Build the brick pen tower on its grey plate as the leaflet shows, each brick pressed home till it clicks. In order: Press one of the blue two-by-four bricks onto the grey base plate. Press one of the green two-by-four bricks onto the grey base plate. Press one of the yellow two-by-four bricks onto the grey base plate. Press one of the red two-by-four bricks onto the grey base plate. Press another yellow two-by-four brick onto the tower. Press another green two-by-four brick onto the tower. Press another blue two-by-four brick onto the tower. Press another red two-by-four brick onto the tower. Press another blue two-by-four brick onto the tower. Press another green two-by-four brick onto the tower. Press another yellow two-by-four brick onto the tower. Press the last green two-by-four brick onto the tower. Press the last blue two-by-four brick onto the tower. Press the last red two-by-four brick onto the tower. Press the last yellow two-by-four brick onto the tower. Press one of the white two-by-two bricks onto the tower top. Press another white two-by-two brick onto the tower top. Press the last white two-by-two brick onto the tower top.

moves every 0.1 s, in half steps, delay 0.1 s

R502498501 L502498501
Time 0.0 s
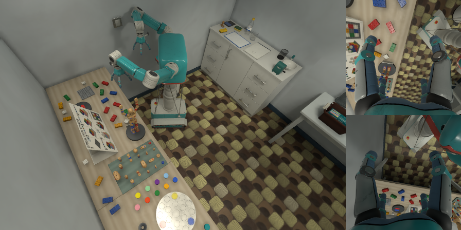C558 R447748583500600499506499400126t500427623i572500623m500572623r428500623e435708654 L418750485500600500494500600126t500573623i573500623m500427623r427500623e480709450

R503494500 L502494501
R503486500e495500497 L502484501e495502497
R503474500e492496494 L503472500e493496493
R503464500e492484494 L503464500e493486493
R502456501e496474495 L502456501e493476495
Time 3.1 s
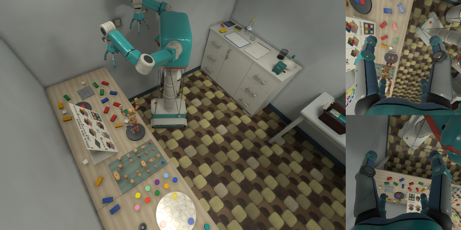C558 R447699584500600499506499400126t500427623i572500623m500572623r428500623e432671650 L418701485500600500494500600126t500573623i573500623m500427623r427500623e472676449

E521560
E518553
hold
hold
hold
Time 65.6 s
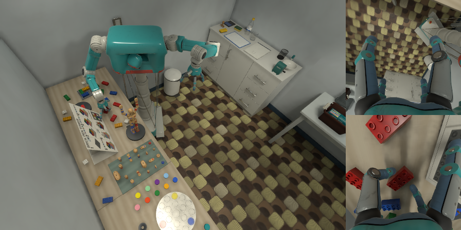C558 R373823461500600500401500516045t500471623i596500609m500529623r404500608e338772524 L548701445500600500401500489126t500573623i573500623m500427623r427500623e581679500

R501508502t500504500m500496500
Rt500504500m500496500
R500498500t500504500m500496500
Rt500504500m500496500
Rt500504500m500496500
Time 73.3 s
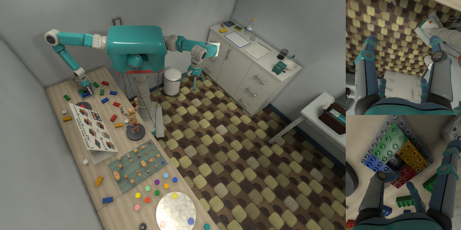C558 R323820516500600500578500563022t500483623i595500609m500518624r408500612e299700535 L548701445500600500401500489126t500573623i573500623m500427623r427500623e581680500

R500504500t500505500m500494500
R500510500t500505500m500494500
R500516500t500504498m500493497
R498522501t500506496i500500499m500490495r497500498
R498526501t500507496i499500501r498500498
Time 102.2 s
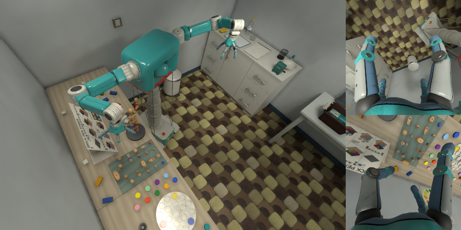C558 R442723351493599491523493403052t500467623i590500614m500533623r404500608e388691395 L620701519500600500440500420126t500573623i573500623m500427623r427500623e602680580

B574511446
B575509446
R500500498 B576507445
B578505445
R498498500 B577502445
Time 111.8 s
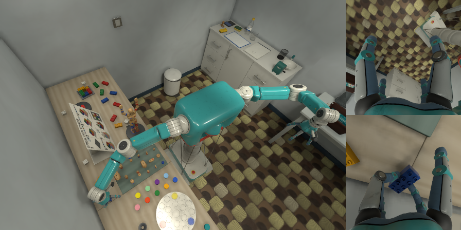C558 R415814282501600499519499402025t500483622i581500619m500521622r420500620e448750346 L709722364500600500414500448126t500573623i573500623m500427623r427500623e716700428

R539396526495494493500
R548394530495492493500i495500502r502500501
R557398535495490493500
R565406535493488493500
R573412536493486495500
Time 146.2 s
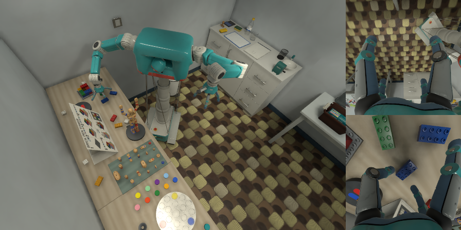C558 R363812493500600500569500428052t500467623i596500608m500533623r405500610e363739564 L568701410500600500402500519126t500573623i573500623m500427623r427500623e616679453

hold
R499500502
hold
hold
R497524500t500504500m500496500
R495548496t500505500m500495500
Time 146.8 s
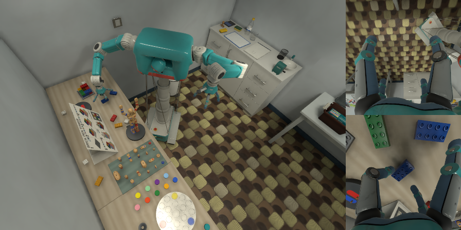C558 R364814493500600501570500428052t500467623i596500608m500533623r405500610e364742562 L568701410500600500402500519126t500573623i573500623m500427623r427500623e616680453

R498548496t500505500
R498538499t500505500m500495500
R500522500t500505500m500495500
R500508503t500505500m500495500
Rt500505500m500495500
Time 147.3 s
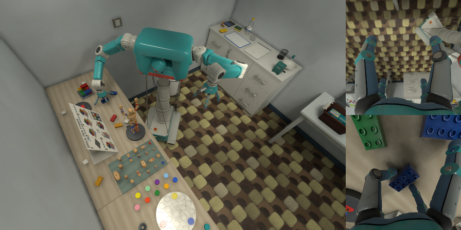C558 R364825492500600501570500428039t500474623i596500608m500526623r405500610e367747560 L568701410500600500402500519126t500573623i573500623m500427623r427500623e616680453

Rt500505500m500495500
R500498500t500505500m500495500
Rt500503500m500495500
Rt500509496i498500502m500486494r500500499
Rt500519489i496500503m500473484r502500502
R500494500t500526483i495500504m500464474r504500504
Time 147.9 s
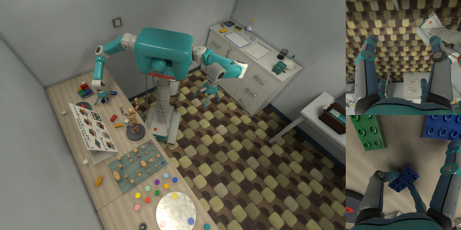C558 R364825492500600501570500428027t500480623i595500609m500521623r406500611e367747560 L568701410500600500402500519126t500573623i573500623m500427623r427500623e616680453

R499466502i495500504m500466475r505500504
R494436505500496500500t500525484i495500504m500465475r506500504
R472418516500476500500i495500504r505500504
R448418528501454498500i494500504r505500503
R435436535501436498500i494500504r505500503e473420525
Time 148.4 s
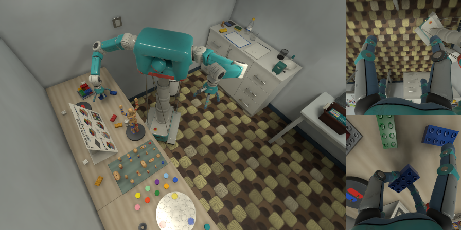C558 R360812494500600501578500437025t500482622i588500615m500520623r413500616e363739563 L568701410500600500402500519126t500573623i573500623m500427623r427500623e616680453

R429456539500426500500i494500504r503500502e483432522
R428470540500424500500t500524485i494500503r504500502e488442519
R431478540500424500500i494500503m500464474r504500502
R433484541500422500500
R431488543501422498500i495500502r503500501
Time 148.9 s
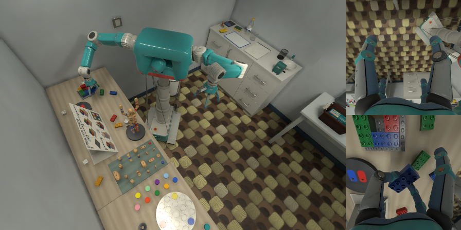C558 R341802505500600501600500501025t500482622i579500620m500520623r420500620e358721568 L568701410500600500402500519126t500573623i573500623m500427623r427500623e616680453

R432496546500422500500r503500501
R434506545500424500500
R449520539500440500500r503500501
R465528529499460502500
R482520517499480502500
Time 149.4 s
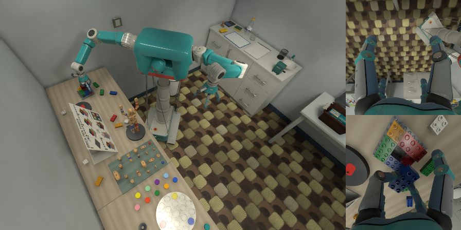C558 R324804516500600501580500560025t500482622i576500621m500520623r424500621e358717570 L568701410500600500402500519126t500573623i573500623m500427623r427500623e616680453

hold
R500500500500498500500
hold
hold
hold
hold
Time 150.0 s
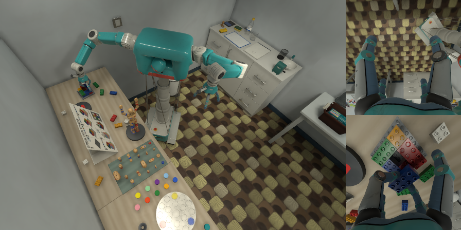C558 R323806517499600501576500565025t500482622i575500621m500520623r425500622e359719570 L568701410500600500402500519126t500573623i573500623m500427623r427500623e616680453

R500502497
R498508496
R497518498
R498524499
R499522502
R500516503
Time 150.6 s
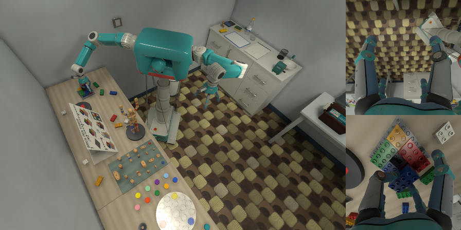C558 R322810516499600501576500565025t500482622i575500621m500520623r425500622e359722569 L568701410500600500402500519126t500573623i573500623m500427623r427500623e616680453

R500512503
R500508500
R500504500
hold
hold
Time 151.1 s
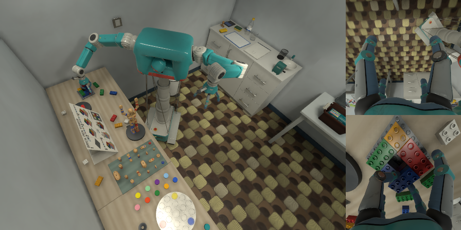C558 R322813516499600501576500565025t500482622i575500621m500520623r425500622e359725568 L568701410500600500402500519126t500573623i573500623m500427623r427500623e616680453

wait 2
R500510500
R502520501
R502524501
R500526503
Rt500524485m500465476
hold
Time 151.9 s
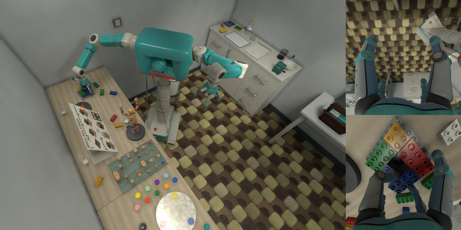C558 R322815516498600501576501565025t500483622i575500621m500521622r425500622e359726567 L569701410500600500402500519126t500573623i573500623m500427623r427500623e616680453

hold
R502514504t500512494m500480491
R502506504t500499500m500499500
R502500504t500498500m500501500
R502492501t500498500m500502500
R502480501t500497500m500503500
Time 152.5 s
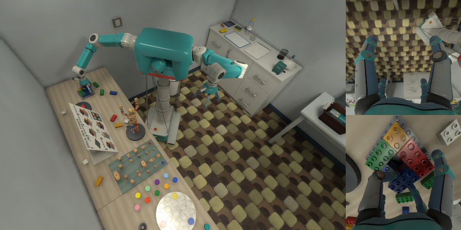C558 R322814516499600501576500565029t500480622i575500621m500523622r425500622e359726568 L568701410500600500402500519126t500573623i573500623m500427623r427500623e616680453

R500470500t500492500i506500497m500508500r494500497
R499470502t500488501i513500493m500510501r489500494
R503470500500502500500i513500493m500508501r485500491
R526462500500512500500i514500491r488500492
R551454499500526500500i510500493r492500495
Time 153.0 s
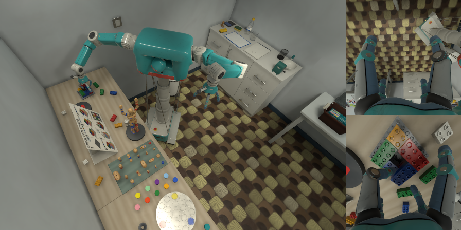C558 R323807516499600501577500563050t500468623i587500616m500532623r414500616e359721569 L568701410500600500402500519126t500573623i573500623m500427623r427500623e616680453

R577474502500542500500r495500496
R593504501500552500500i504500497r496500497
R594528502498554499500i502500498r496500497
R588538505498550499500r496500497
R565540505498536499500
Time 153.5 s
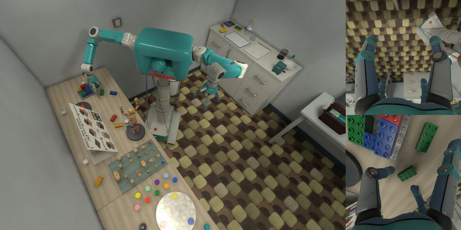C558 R345807516499600501596501527052t500467623i596500609m500533623r405500610e360716576 L568701410500600500402500519126t500573623i573500623m500427623r427500623e616680453

R539536502498520499500i502500498
R517522501500510497500
R504508501
R500500503500500500500
Ri503500497
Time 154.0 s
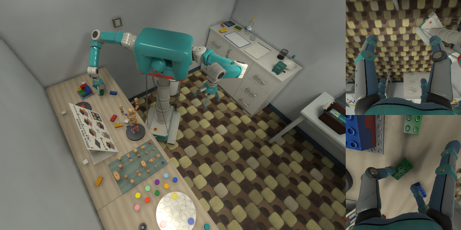C558 R353814517500600500599500513052t500467623i594500610m500533623r404500608e363723578 L568701410500600500402500519126t500573623i573500623m500427623r427500623e616680453

hold
hold
R497522498t500504500i502500498m500495500
R494546495500498500500
R495550496t500504500m500495500
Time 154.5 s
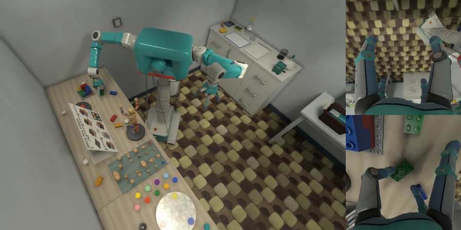C558 R352817516500600500599500513049t500469623i594500611m500531623r404500608e363724577 L568701410500600500402500519126t500573623i573500623m500427623r427500623e616680453

R498538499t500504500m500495500
R500520500t500504500m500495500
R500508500t500504500m500495500
Rt500504500m500494500
Rt500504500m500494500
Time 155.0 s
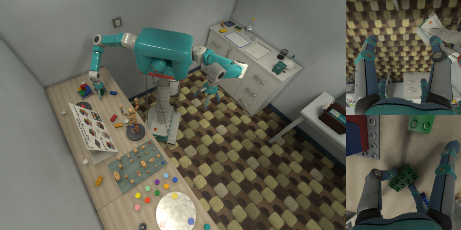C558 R352825516500600500599500514036t500475623i594500611m500524623r404500608e364731575 L568701410500600500402500519126t500573623i573500623m500427623r427500623e616680453

Rt500504500m500494500
Rt500504500m500494499
Rt500504499m500492497
Rt500514493i500500499m500479488r504500503
R499494502t500523486i498500502m500467477r505500504e504502505
R499470502t500525484i495500504m500465474r505500504
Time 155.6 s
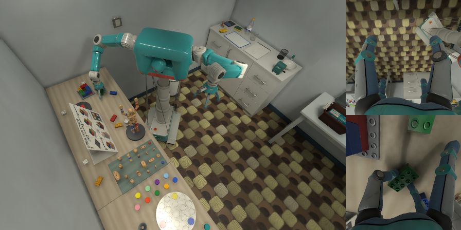C558 R352825516500600500599500514027t500478623i593500611m500519623r404500609e364731575 L568701410500600500402500519126t500573623i573500623m500427623r427500623e616680453

R498442499500502500500t500525485i495500504r505500504
R482422491500514500500i495500503r505500504
R459414484501530498500i496500503r506500504
R439426478501548498500i497500502r506500504
R426444475502560501500i496500503r506500504
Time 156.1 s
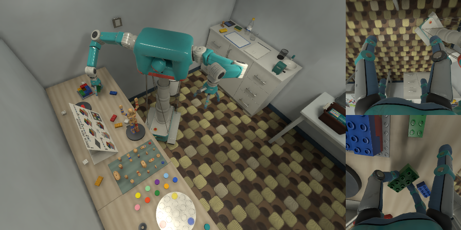C558 R347810514500600500600500503025t500480622i586500617m500518623r412500615e362721576 L568701410500600500402500519126t500573623i573500623m500427623r427500623e616680453

R421462474502566501500i498500501r506500503
R420476476500568500500r506500503
R418494479500568500500r506500503
R418510482500564500500
R435522485499550502500r504500502
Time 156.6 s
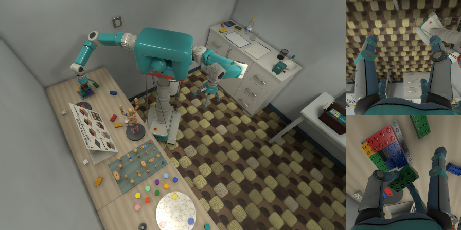C558 R326801507501600500583499444025t500480622i581500620m500518623r421500620e358723567 L568701410500600500402500519126t500573623i573500623m500427623r427500623e616680453

R459528491500532503500
R481520498502516501500
R494506501
hold
hold
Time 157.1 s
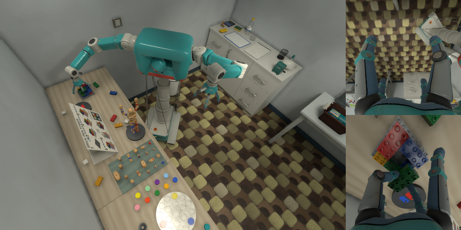C558 R316806505501600500565500424025t500480622i580500621m500518623r424500621e358729559 L568701410500600500402500519126t500573623i573500623m500427623r427500623e616680453

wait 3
R503516502
R504530501
R504528501
R502518501
R500512503
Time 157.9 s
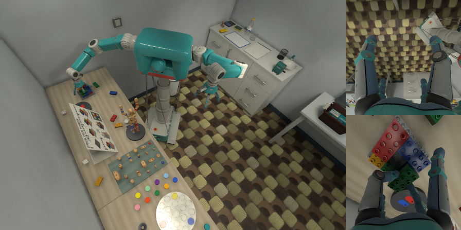C558 R316811505501600500565500424025t500480622i580500621m500518623r424500621e359732558 L568701410500600500402500519126t500573623i573500623m500427623r427500623e616680453

R502508501
R502504501
hold
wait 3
R502510501
R502520501
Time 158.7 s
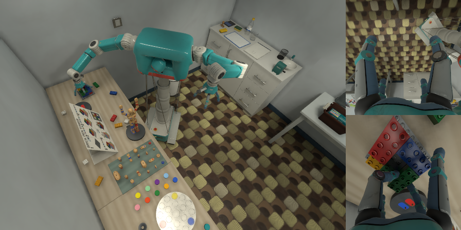C558 R317813506501600500565500424025t500480622i580500621m500518622r424500621e359734558 L568701410500600500402500519126t500573623i573500623m500427623r427500623e616680453

R502524501
R502528501m500466476
hold
hold
hold
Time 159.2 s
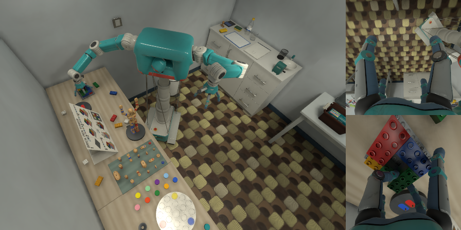C558 R316815505500600500565500424025t500480622i580500621m500518622r424500621e360735557 L569702410500600500402500519126t500573623i573500623m500427623r427500623e616680453

R502514501t500519490i504500498m500473484
R502506501t500507497i501500499m500490496
R500500503t500499500i499500500m500501500
R500492503t500498500i499500501m500502500
R502482501t500497500i497500502m500502500
R500472500499500502500t500496500i498500501m500503500
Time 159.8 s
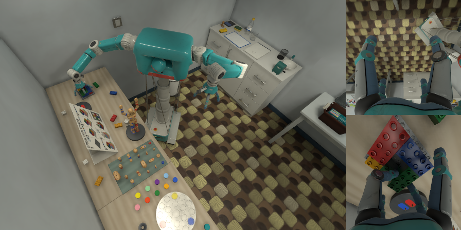C558 R317814506501600500565500424030t500477622i580500620m500521622r424500621e359734558 L568701410500600500402500519126t500573623i573500623m500427623r427500623e616680453

R500464500t500489500i508500495m500512500r491500495
R504460498t500491501i511500493r488500494
R523446480500504500500i511500493m500509501r485500491
R548434461503506500500i511500492r487500491
R573448442501508498500r491500493
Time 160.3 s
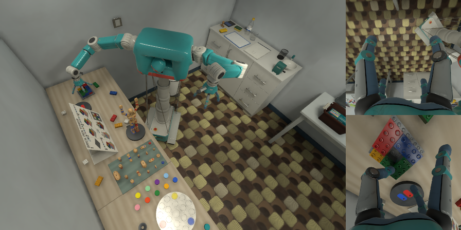C558 R320802502500600500564500423051t500467623i588500616m500532623r412500615e358728561 L568701410500600500402500519126t500573623i573500623m500427623r427500623e616680453

R587470431500510500500i504500497m500501500r494500495
R594486428500512500500i503500497
R594492431500514500500i503500497
R597496433498514499500r499500499
R597496433498514499500i502500498
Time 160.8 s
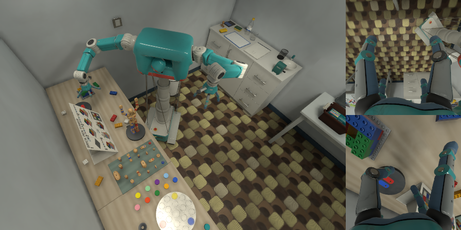C558 R344796484499600501555501416052t500467623i592500612m500533623r404500609e357729555 L568701410500600500402500519126t500573623i573500623m500427623r427500623e616680453

R597500433501514498500
R594502434501512498500
R585504437498510499500i502500498
R578504439498510499500
R575506439500510500500
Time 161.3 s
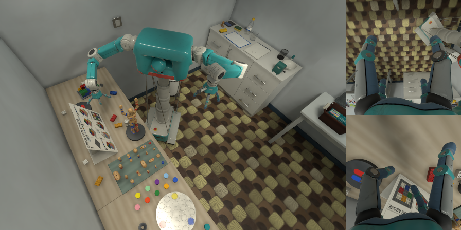C558 R369797466500600501545500411052t500467623i591500613m500533623r404500608e360740539 L568701410500600500402500519126t500573623i573500623m500427623r427500623e616680453

R576510438500508500500e537544430
R577514433498508499500i504500497
R582516427497508500500
R582520424499508502500
R583526422500508500500i503500497
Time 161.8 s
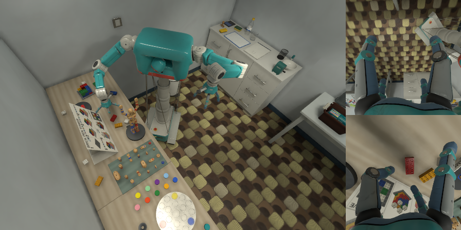C558 R390802447500600500538500407052t500467623i592500612m500533623r404500608e370751519 L568701410500600500402500519126t500573623i573500623m500427623r427500623e616679453

R580538426500508500500i503500497
R575544432499506502500i503500497
R555540452497504500500i502500498
R531528473498504499500
R513514490
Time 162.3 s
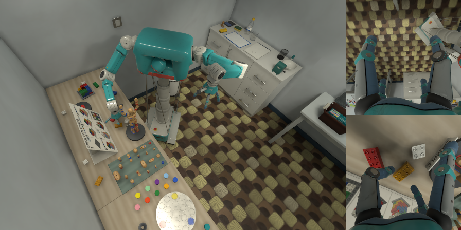C558 R409812429500600500532500405052t500467623i592500612m500533623r404500608e387756499 L568702410500600500402500519126t500573623i573500623m500427623r427500623e616679453

R504504498i502500498
Ri502500498
Ri502500498
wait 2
Ri504500497
R500502503t500504500i506500494m500496500
R500522500t500505500m500495500
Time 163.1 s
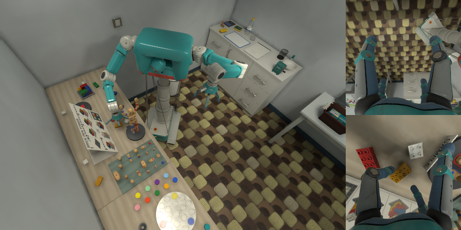C558 R410814428500600500531500405052t500467623i590500614m500533623r404500608e389757498 L568701410500600500402500519126t500573623i573500623m500427623r427500623e616679453

R500544500t500505500m500495500
R500548500t500505500m500495500
R502540501t500505500m500495500
R502522501t500505500m500495500
R500508503t500505500m500495500
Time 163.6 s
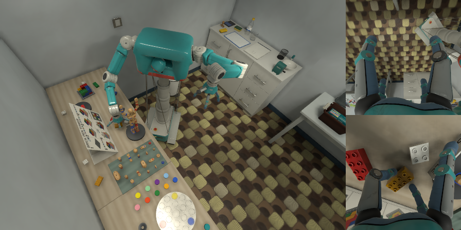C558 R410824428500600500531500405039t500474623i592500612m500527623r404500608e392759497 L568701410500600500402500519126t500573623i573500623m500427623r427500623e616679453

Rt500505500m500495500
Rt500505500m500495500
Rt500505500m500495500
Rt500509496i503500498m500486494r502500502
R500498500t500518490i501500500m500473484r504500503
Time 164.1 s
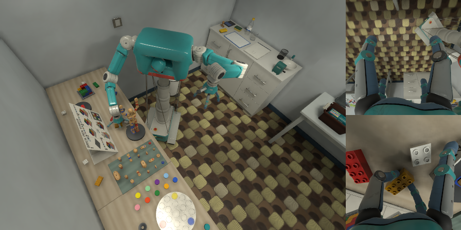C558 R410825428500600500531500405028t500480624i593500612m500522624r404500608e392759498 L568701410500600500402500519126t500573623i573500623m500427623r427500623e616679453

Rt500525483i497500502m500464473r505500504
R502494501i494500505m500465475r505500504
R500478503t500525484i494500505m500464475r505500504
R498460503r505500504
R492444507i498500502r506500504
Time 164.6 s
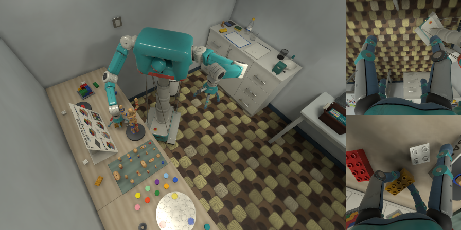C558 R410823428500600500531500405025t500482622i587500616m500520623r410500614e392759498 L568701410500600500402500519126t500573623i573500623m500427623r427500623e616679453

R483436512500504500500i498500501r506500504
R462438529500512500500r506500504
R439446546501520498500r506500503
R421458560501526498500r506500503
R410470567500530500500
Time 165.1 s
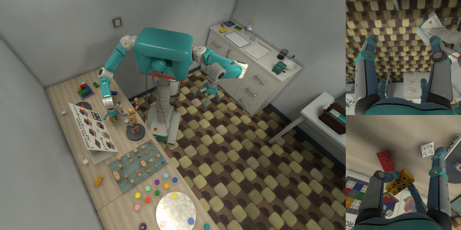C558 R399808436501600500521500402025t500482622i581500620m500520623r419500619e382756504 L568701410500600500402500519126t500573623i573500623m500427623r427500623e616679453

R409480569500530500500r505500502
R409484569501530498500
R413486564503528500500
R417488562502528501500
R417490562500530500500
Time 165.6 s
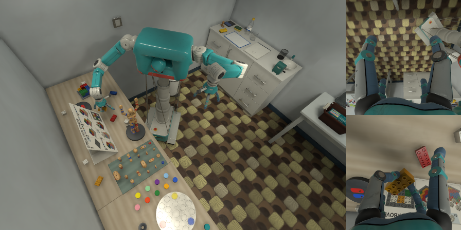C558 R375803454501600501493501400025t500482622i581500620m500520623r424500621e370752524 L568701410500600500402500519126t500573623i573500623m500427623r427500623e616679453

R413490567500530500500
R408492570502530501500
R405492573502532501500
R404492575502532501500
R405492573500532500500
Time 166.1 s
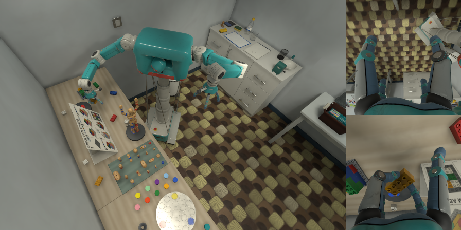C558 R350801473501600501464501407025t500482622i581500620m500520623r425500621e363746542 L568701410500600500402500519126t500573623i573500623m500427623r427500623e616679453

R407492575500530500500
R407492577502530501500
R409496579502530501500
R410500580499530502500
R413510579499530502500
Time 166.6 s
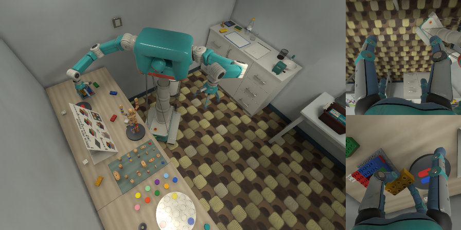C558 R324800493501600501439501421025t500482622i581500620m500520623r425500621e361739554 L568701410500600500402500519126t500573623i573500623m500427623r427500623e616679453

R420518577500530503500
R438524561500522503500
R459526544500514500500
R480516522500508500500
R495504506
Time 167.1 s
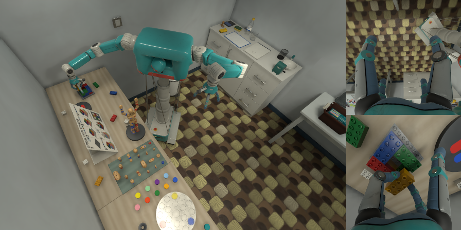C558 R308806510501600500424501436025t500482622i581500620m500520623r425500621e361738557 L568701410500600500402500519126t500573623i573500623m500427623r427500623e616679453

hold
R501498498
hold
hold
hold
R503516500
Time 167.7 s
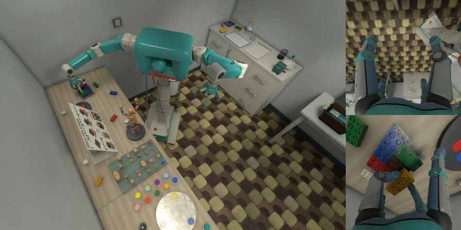C558 R307806510500600500423500436025t500482622i581500620m500520623r425500621e361739556 L568701410500600500402500519126t500573623i573500623m500427623r427500623e616679453

R503532500
R503530500
R503518500
R503510500
R502508501
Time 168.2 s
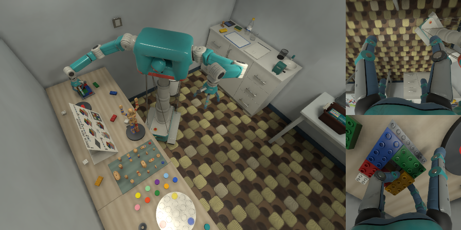C558 R308813509500600500423500436025t500482622i581500620m500520623r425500621e362741554 L568701410500600500402500519126t500573623i573500623m500427623r427500623e616679453

hold
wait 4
R500502503t500513494i502500499m500479490
Rt500501500i501500500m500499500
R500498503t500498500m500501500
R500492503t500498500m500502500
